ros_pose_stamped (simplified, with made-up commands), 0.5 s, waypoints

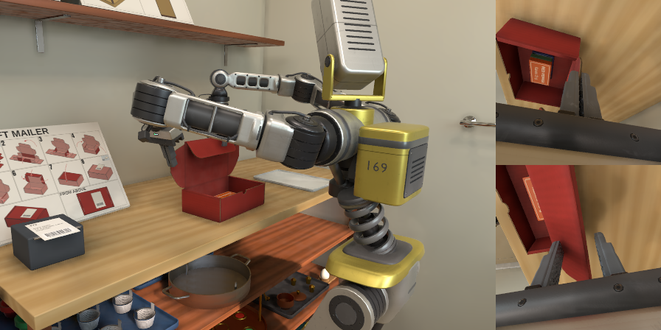R 533 -51 1069, 1 0 -100, 99 11 1, 42. L 524 158 1030, 5 -37 -93, 99 12 0, 2. Base. Camera -361 889 1274, 62 -76 -21, -77 -63 3
right_pose: {position: {x: 0.5326, y: -0.0506, z: 1.0691}, orientation: {x: 0.666, y: 0.746, z: 0.003, w: 0.003}}
right_gripper: {position: 0.0422}
left_pose: {position: {x: 0.5237, y: 0.1578, z: 1.0298}, orientation: {x: 0.653, y: 0.734, z: -0.124, w: 0.142}}
left_gripper: {position: 0.0021}
base: {forward: 0.0000, left: 0.0000, turn_left: 0.000}

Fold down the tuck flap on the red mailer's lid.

right_pose: {position: {x: 0.5449, y: -0.0494, z: 1.0622}, orientation: {x: 0.664, y: 0.748, z: -0.001, w: 0.001}}
right_gripper: {position: 0.0081}
left_pose: {position: {x: 0.5240, y: 0.1584, z: 1.0279}, orientation: {x: 0.652, y: 0.734, z: -0.126, w: 0.140}}
left_gripper: {position: 0.0000}
